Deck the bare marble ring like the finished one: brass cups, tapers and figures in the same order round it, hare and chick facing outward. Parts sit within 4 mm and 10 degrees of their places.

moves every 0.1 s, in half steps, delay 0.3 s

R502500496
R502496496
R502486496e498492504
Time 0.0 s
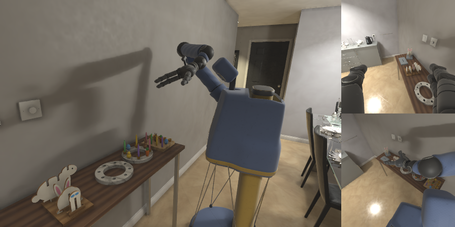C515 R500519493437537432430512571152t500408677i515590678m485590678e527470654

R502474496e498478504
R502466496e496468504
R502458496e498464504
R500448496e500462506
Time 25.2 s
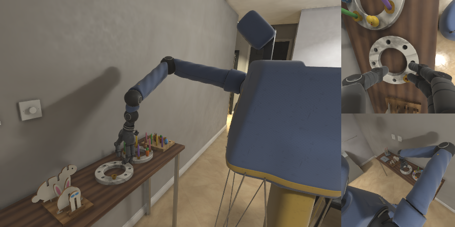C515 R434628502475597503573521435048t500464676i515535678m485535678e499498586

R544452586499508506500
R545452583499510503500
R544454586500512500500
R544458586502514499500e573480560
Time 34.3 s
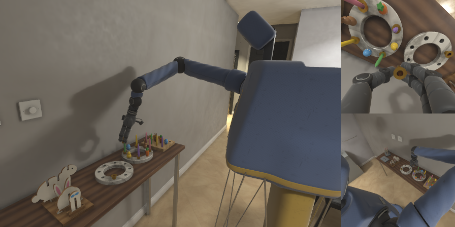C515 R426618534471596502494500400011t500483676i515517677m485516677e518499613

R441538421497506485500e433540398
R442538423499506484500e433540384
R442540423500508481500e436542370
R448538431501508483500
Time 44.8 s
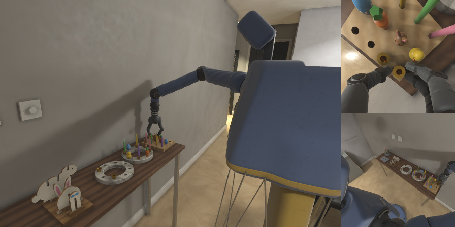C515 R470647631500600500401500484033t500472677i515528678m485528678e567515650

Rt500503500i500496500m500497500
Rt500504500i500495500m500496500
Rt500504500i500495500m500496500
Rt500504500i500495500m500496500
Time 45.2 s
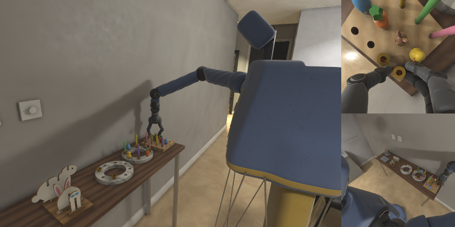C515 R470647631500600500401500484032t500472676i515527678m485527678e567515651

Rt500504500i500495500m500496500
Rt500504500i500495500m500496500
Rt500501500i500499500m500499500
Rt500502499i500499499m500499499
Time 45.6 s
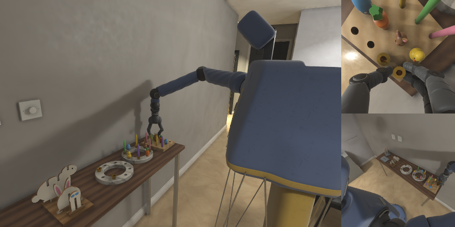C515 R470647631500600500401500484023t500477676i515521678m485523678e567515651

R501494497t500503499i500498499m500498499
R501484497t500505499i500496499m500496499
R501472497t500504499i500497499
R501454497
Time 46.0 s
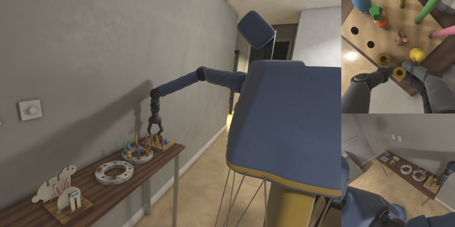C515 R470647631500600500401500484019t500479676i515519678m485521678e567515651

R501438497t500502500i500497500m500498500e507472500
R498424487e502462496
R496418469503498501500
R488422446506494506500t500503499m500497499
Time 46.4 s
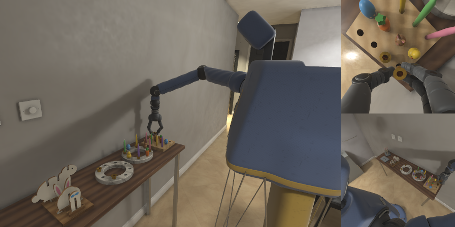C515 R470640631500600500401500484013t500482676i515516677m485518677e568513651

R485430426509492513500t500504499i500497499
R484440413511490521500e505472497
R486448409514488525500
R484456403514488525500m500497500
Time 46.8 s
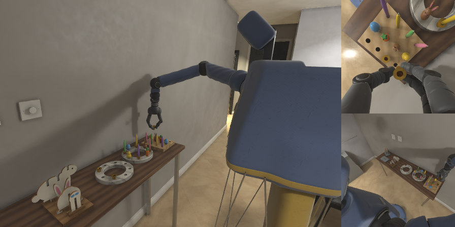C515 R468623623496600503402496481011t500482676i515515678m485517677e570505650

R481466402511486524500
R478472400507484517500i500497499e472490487
R479478399501486509500e457486478
R478482397499486503500e445488471
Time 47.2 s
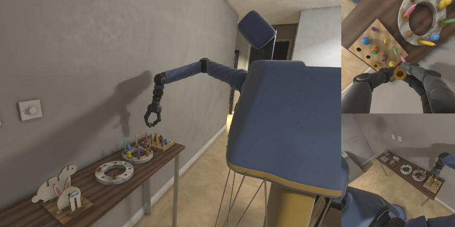C515 R464613603477596512406481471011t500483676i515515678m485517678e570499649

R478486397497486499500e439488466
R477490396497488499500
R478494397498488501500
R478496397500488500500e434496457
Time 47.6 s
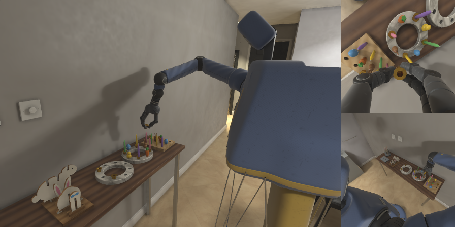C515 R458609580470595511411476461010t500483676i515515678m485517678e559495644

R478498397500488500500e433494453
R477500396499490498500e431500449
R476502398497490495500e431506445
R476504398497488488500e428504437
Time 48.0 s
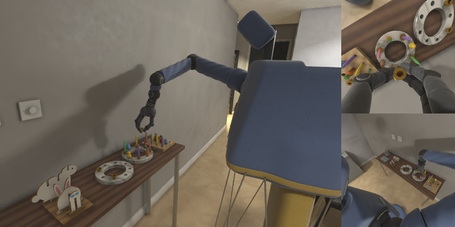C515 R453608558469595508415476453010t500483676i515515678m485517678e544493633

R476506398496486479500e423506426
R475512399496486469500e416508412
R474520402498486463500e410510396
R476536408497488471500e421494389
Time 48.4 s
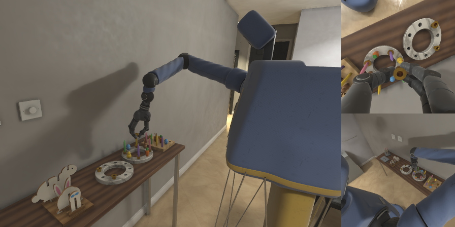C515 R448609535475597503418481446010t500483676i515515678m485517678e527492619

R480552422498490482500e437504407
R489564447
R496574472
R501578490
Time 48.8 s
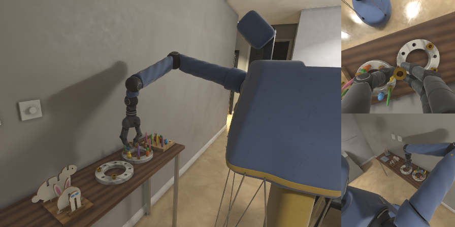C515 R442617514498600500421499438010t500483676i515515678m485517678e508491596

R502578496e485552491
R501562497
R499538496
R503518498
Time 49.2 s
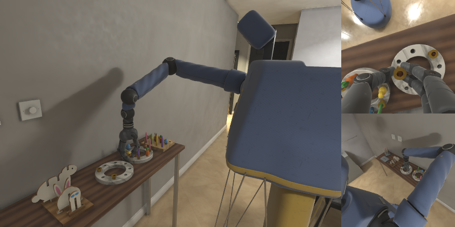C515 R442634509500600500422500437010t500483676i515515678m485517678e500501588

hold
hold
hold
R503506498496500505500
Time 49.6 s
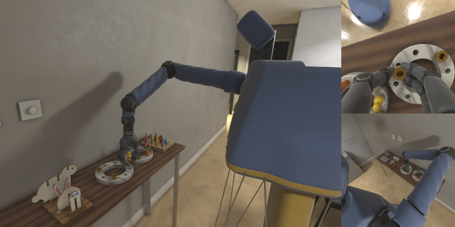C515 R441642509500600500422500437010t500483676i515515678m485517678e499507587

R507512496494500509500
R508512497495500508500
R503510498
R501510497
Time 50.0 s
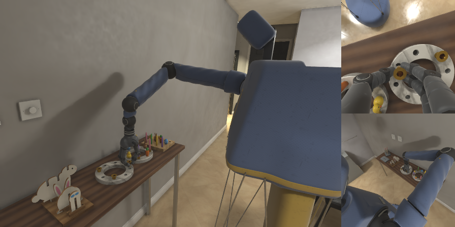C515 R442643509497600498422497437010t500483676i515515678m485517678e500508589

R501508497
R502504499
hold
hold
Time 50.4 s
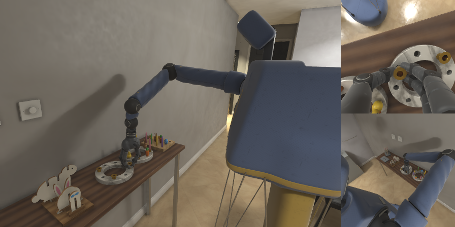C515 R442646508495600496422494437010t500483676i515515678m485517678e501511592

hold
R501500497m500496499
R501502497
hold
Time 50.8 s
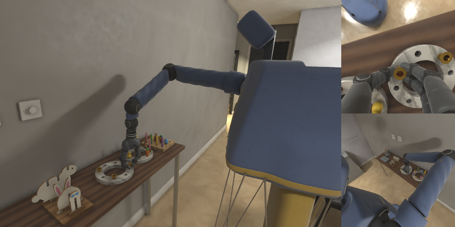C515 R442646509495600496422494437010t500483676i515515678m485517678e501512592

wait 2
Rt500502500i500499500m500498500
Rt500501500i500499500m500499500
Rt500499500i500502500m500502500
Rt500497500i500503500m500503500
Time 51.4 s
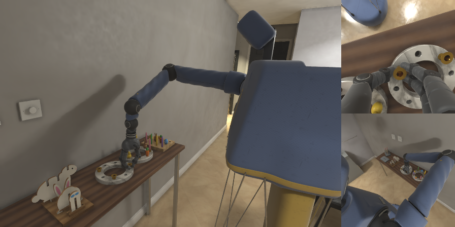C515 R442647509495600496422494437010t500483676i515515678m485517678e501512592

Rt500496500i500504500m500504500
Rt500492500i500509500m500508500
Rt500489500i500512500m500511500
hold
Rm500505500
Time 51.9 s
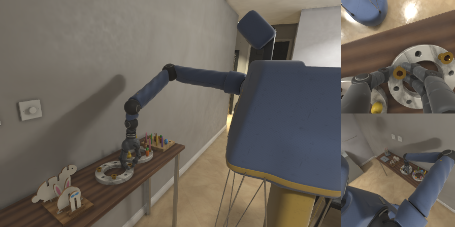C515 R442647509495600496422494437018t500479677i515518678m485520678e501512592

hold
Rt500499500i500501500
hold
R501490497
